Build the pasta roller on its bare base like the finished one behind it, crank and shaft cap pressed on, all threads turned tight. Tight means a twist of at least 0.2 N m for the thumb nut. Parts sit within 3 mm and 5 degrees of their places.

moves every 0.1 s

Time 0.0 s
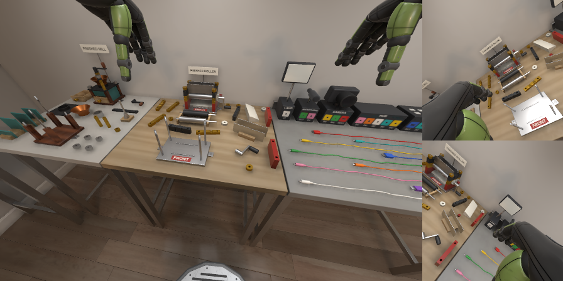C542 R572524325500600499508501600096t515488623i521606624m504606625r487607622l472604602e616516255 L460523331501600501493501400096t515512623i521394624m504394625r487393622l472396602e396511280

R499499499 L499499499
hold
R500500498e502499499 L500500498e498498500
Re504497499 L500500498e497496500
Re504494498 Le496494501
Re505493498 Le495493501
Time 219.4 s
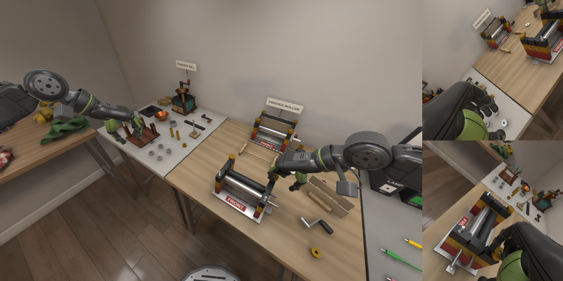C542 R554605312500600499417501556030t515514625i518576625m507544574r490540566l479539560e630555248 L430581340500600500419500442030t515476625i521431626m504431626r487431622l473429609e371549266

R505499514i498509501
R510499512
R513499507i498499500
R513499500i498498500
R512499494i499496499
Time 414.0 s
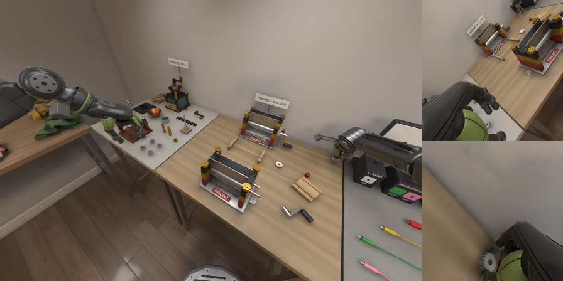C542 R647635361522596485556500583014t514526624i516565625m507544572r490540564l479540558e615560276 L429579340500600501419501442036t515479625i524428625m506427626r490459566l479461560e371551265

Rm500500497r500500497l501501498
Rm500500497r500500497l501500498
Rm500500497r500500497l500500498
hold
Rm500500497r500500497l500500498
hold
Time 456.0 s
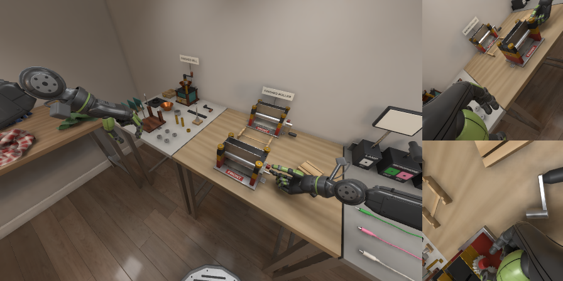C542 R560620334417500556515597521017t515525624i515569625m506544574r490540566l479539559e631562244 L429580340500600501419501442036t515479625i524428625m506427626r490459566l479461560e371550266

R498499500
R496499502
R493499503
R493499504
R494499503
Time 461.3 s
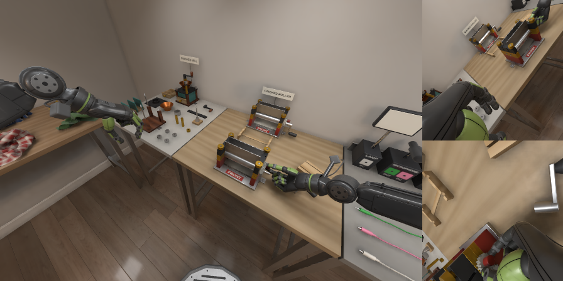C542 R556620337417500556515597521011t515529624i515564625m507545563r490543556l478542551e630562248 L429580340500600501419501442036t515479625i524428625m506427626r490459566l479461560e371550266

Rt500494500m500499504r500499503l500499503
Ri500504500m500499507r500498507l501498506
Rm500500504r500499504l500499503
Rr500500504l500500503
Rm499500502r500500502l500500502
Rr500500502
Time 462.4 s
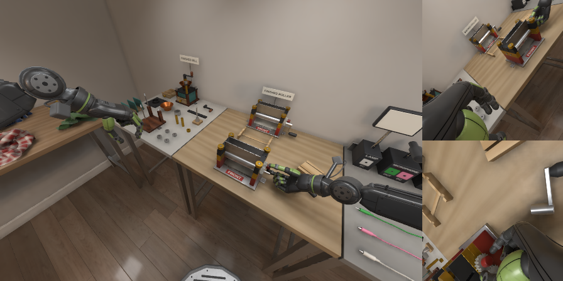C542 R559620335417501556515597521018t515524624i515570625m506543573r490540566l479540559e630562246 L429580340500600501419501442036t515479625i524428625m506427626r490459566l479461560e371550265

R524497484500499497500
R525495483499497494500
R517490490498496490500
R509487497497495487500
R506487500497495486500
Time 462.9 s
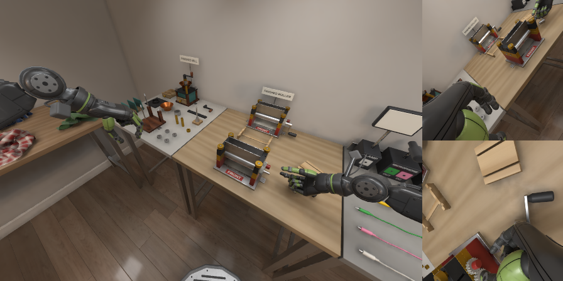C542 R568616330415517550529594519018t515524624i515570625m506543574r490540566l479539560e632559236 L429580340500600501419501442036t515479625i524428625m506427626r490459566l479461560e371550266

R506488500497495487500
R504490500498496489500
R502493500499497493500
R501496499499499497500
hold
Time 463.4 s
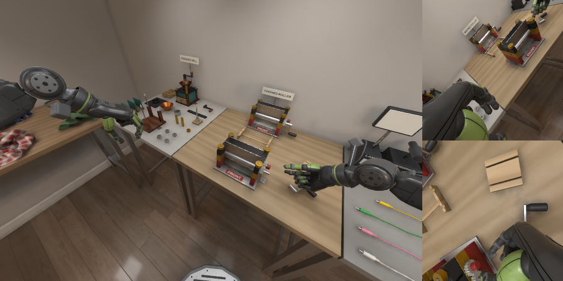C542 R570613330416530545542589518018t515524624i515570625m506543574r490540566l479539560e632558237 L429580340500600501419501442036t515479625i524428625m506427626r490459566l479461560e371550266

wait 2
Rt500496501i500505501m500500504
Rt500486502i500516502m499505522
Rt500473501i503526501m498527544
Rt500470498i507528498m498554545
Rt500477497i506520497m500553528
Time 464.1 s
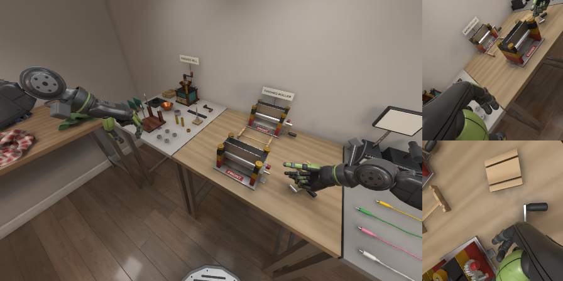C542 R570614330416530545541589518067t515499626i518596627m504567618r490540566l479539560e632558237 L429580340500600501419501442036t515479625i524428625m506427626r490459566l479461560e371550266

Ri506510497m502539507
Rm502517500
hold
hold
R503500498500498496500t500512502i500495500m500492500
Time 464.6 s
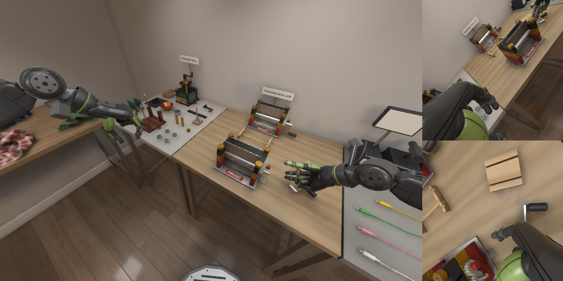C542 R570614330416530545541589518096t515488623i523602626m506606625r490540566l479539560e632558237 L429580340500600501419501442036t515479625i524428625m506427626r490459566l479461560e371550266

R506501497499497492500t500517502i500490500m500488500
R508501497497496488500t500515501m500488500
R510501497497494485500t500511500m500488500
R512501497497494484500t500510500i501494499m500488500
R512502496496494484500t500513500i500490500m500488500
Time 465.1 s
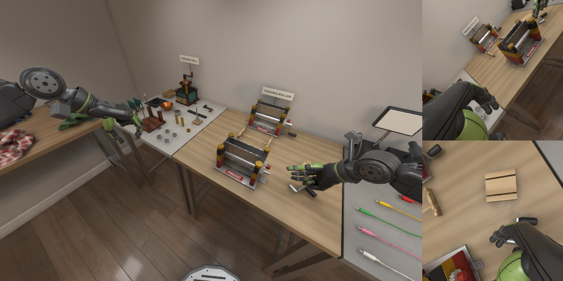C542 R575616328422551536559578518066t515508625i523590626m506588625r490540566l479539560e632557239 L429580340500600501419501442036t515479625i524428625m506427626r490459566l479461560e371550266

R511503495496494483500t500512500i500489500m500488500
R511503495497494483500t500510500i500489500m500488500
R511503496497493483500t500502500i500489500m500495500
R510503496496493483500t500502500i500495500m500495500e498495512
R511503496496494483500t500499500m500499500e498495513
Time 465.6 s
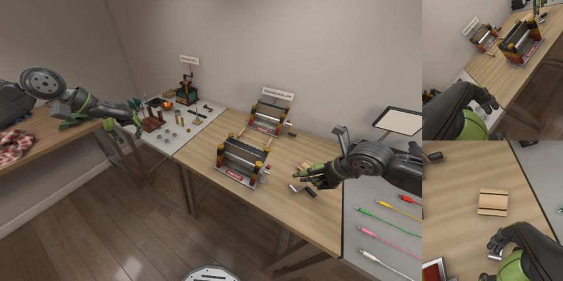C542 R582619325439576522579557522039t515519625i523574626m506574626r490540566l479539560e631556244 L429580340500600501419501442036t515479625i524428625m506427626r490459566l479461560e371550266

R510503496496494483500t500505499i500498499m500496499r500500499l500501499e498497512
R510504495496494483500t500501500i500498500m500499500r499500500l500501500e498499512
R510503495497494484500t500505499i500496499m500498499r500500499e497499512
R511503496497494484500t500499500i500501500m500501500r500500501l501500501e497498512 Le500500499
R510504496496493483500t501500500i500499500m501500500
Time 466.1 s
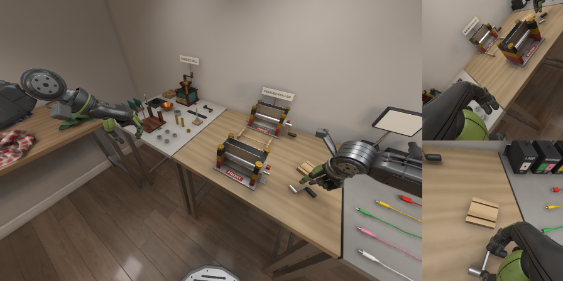C542 R589622323463592510590532529033t515523624i523571625m506571625r490540566l478539559e629555250 L429580340500600501419501442036t515479625i524428625m506427626r490459566l479461560e371550265

R510504495496493483500t500499500
R510504495497494483500i500499500
R510504496497494484500
R508504496497494486500m499500500
R506503496497496489500
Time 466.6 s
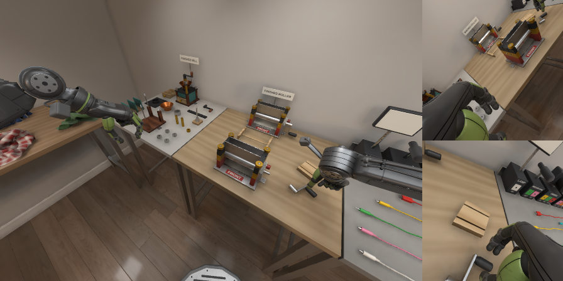C542 R596624321492600501592506540034t515522624i523571625m507571625r490540567l479539560e627555256 L429580340500600501419501442036t515479625i524428625m506427626r490459566l479461560e371549265

R505502497498498492500
R503501498499499496500
hold
hold
R500507499
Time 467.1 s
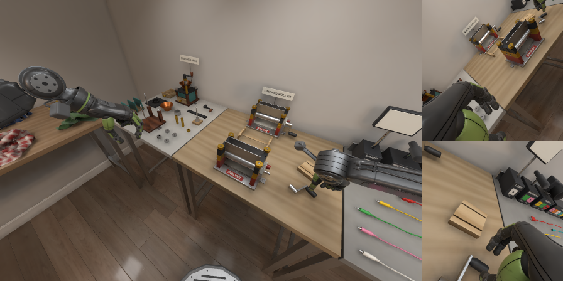C542 R597625320500600499591501542034t515522624i523571625m506571625r490540567l479539560e627555258 L429580340500600501419501442036t515479625i524428625m506427626r490459566l479461560e371549265

R500514499
R500517499500499500500
R500515499t500504500i500496500m500495500e498502505
R500513499
R500509499t500504500i500496500
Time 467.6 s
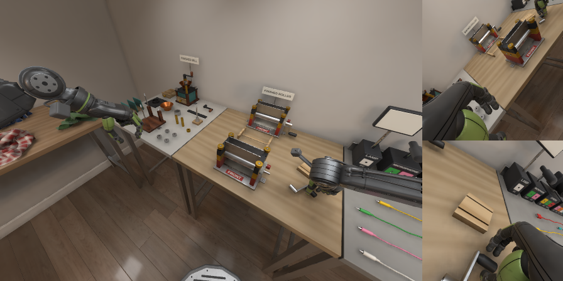C542 R597634320500600499591501542028t515525624i523568625m506568625r490540567l479539560e626557260 L429579340500600501419501442036t515479625i524428625m506427626r490459566l479461560e371549265

R500505499t500504500i500496500m500495500
Ri500496500
Rt500503500i500496500m500495500
Rt500504500i500496500m500495500
Ri500496500m500495500
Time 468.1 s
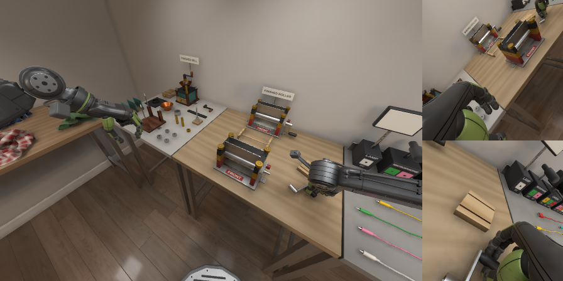C542 R597635320500600499591501543018t515529624i523563625m506562625r490540567l479539560e625558260 L429579340500600501419501442036t515479625i524428625m506427626r490459566l479461560e371549265

Rt500499500i500495500m501500500
Rt500501500i500499500m500499500
Rt500508498i500498499m500497498r500500498l500500499
Rt501515496i499496498m500494497r500500497l500500497
Rt502517495i499494498m500492497
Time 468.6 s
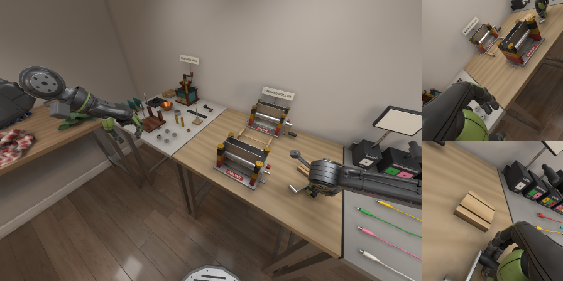C542 R597635320500600499591501542015t515531624i524561625m506560625r490540565l479539559e625558260 L429579340500600501419501442036t515479625i524428625m506427626r490459566l479461560e371549265

R500498499r500500497l501500497 L502499498
R500490499500499500500i499493498m499492497r500500497l501500498 L510502496502499498500
R500481499500497500500r500500497l501501498 L521505495504499496500
R500474499501492501500r500500497l500500498 L532509492505499494500
R499470500501487502500 L540512490506498492500
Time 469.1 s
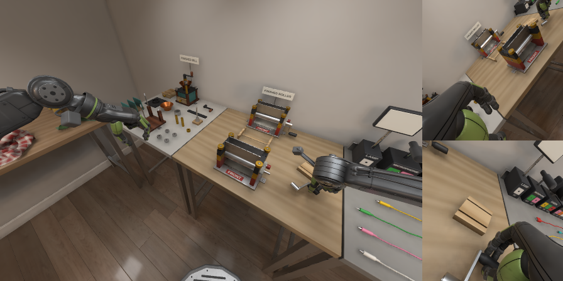C542 R597628320499600499588501548014t516531624i524560625m506560625r490540561l479540555e627556256 L438582338506600506420508441036t515479625i524428625m506427626r490459566l479461560e370551265

R492473503501484502500t501515495r500501497l500500498 L544513489508497491500
R485479507501483501500 L546513489508497491500
R476486512501482502500 L546514489508497491500
R470492515500482502500r500501498l500501498e494494515 L546515490508497491500
R469495515501483502500e492494518 L545514489507498491500
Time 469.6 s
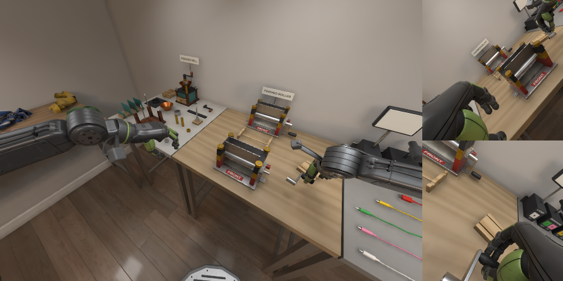C542 R587619325496600499568503573014t516531624i524561625m506560625r490541558l479540553e627553256 L464590334521596521426529439036t515479625i524428625m506427626r490459566l479461560e372554269

R471496514501485502500 L546514489507498490500
R476497511501489501500r499501499l500501499 L546514488508497490500
R482497508501494501500 L546513488508497491500
R490498505 L546513489508497491500
L547513490509497490500
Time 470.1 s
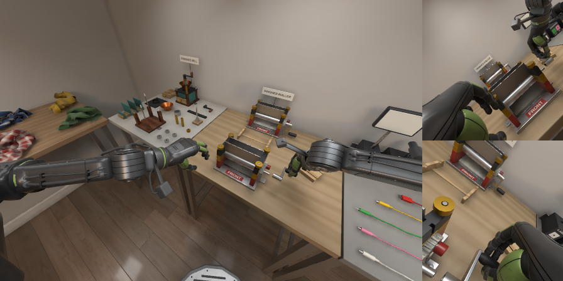C542 R575618331494600500554503584014t516531624i524561625m506560625r490542556l478542551e624552263 L490599329535587534435549442036t515479625i524428625m506427626r490459566l479461560e382568283

L547513491509497490500e536550523
L546513490509497491500e539550518
L543512490508497492500e540547512
L539511491507498492500e539543505
L530509493506498494500e530533500
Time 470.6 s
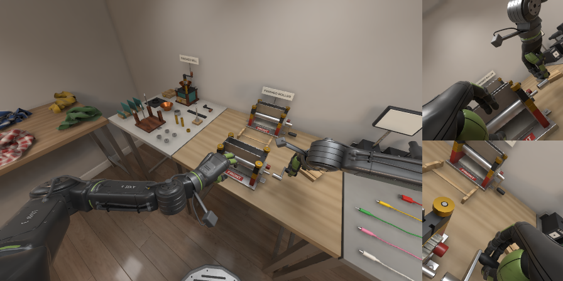C542 R575618331494600500554503584014t516531624i524561625m506560625r490542556l478542551e624552263 L515605325547574548448567447036t515479625i524428625m506427626r490459566l479461560e403594292

L519506495504499496500e521521498
L509502497503500498500e510510499
L502500498501500499500e503503500
L499499499
R499498499
hold
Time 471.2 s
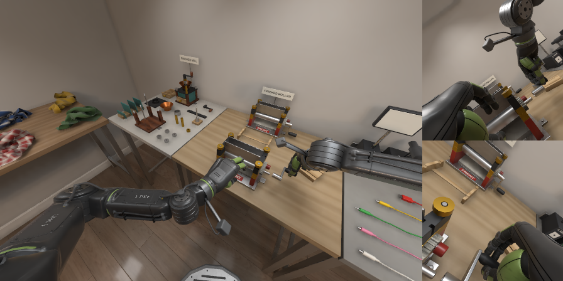C542 R575618331494600500554503584014t516531624i524561625m506560625r490542556l478542551e624552263 L521607324549570551451571449036t515479625i524428625m506427626r490459566l479461560e409600291

hold
Rt500515495m500493497r500501500
L498499500
hold
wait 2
R498499499500501499500
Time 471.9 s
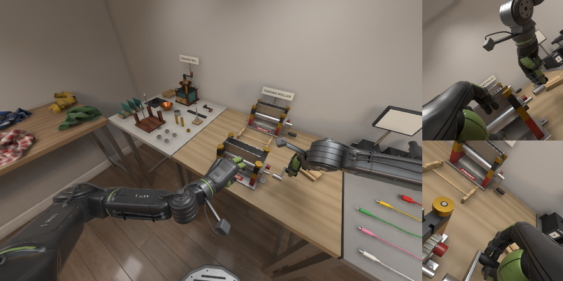C542 R575618331494600500554503584014t515531624i524560625m507560625r490543556l478542551e624552263 L520607324549570551451571449036t515479625i524428625m506427626r490459566l479461560e408599291

R497499500500502497500
R496499501501502496500
R496498501501502497500
R496498500500501498500
R496499501
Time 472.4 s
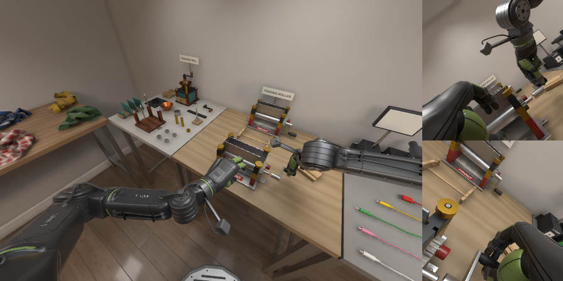C542 R574618332499600501557500582014t515531624i524560625m507560625r490543556l478542551e622552267 L520607324549570551451571449036t515479625i524428625m506427626r490459566l479461560e408599291

R495499502
R495498502
R495498502
R495499502
R496499501
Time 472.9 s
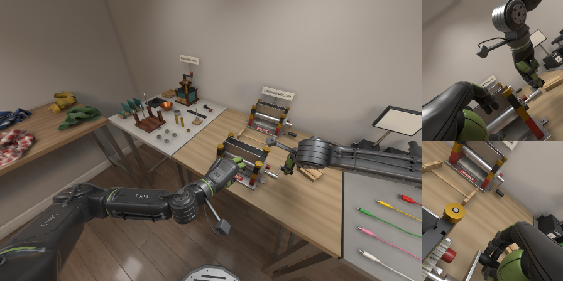C542 R572618333499600501557500582014t515531624i524560625m507560625r490543556l478542551e620552269 L520607324549570551451571449036t515479625i524428625m506427626r490459566l479461560e408599291

hold
R499498499
hold
hold
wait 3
R498499499
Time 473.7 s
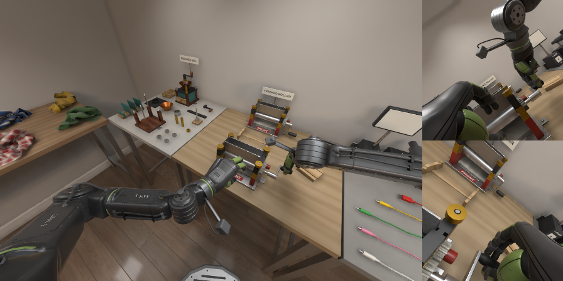C542 R572618334499600501557500582014t515531624i524560625m507560625r490543556l478542551e620552270 L520607324549570551451571449036t515479625i524428625m506427626r490459566l479461560e408599291

hold
R499498499
hold
R499498500
R497499500
R495499501
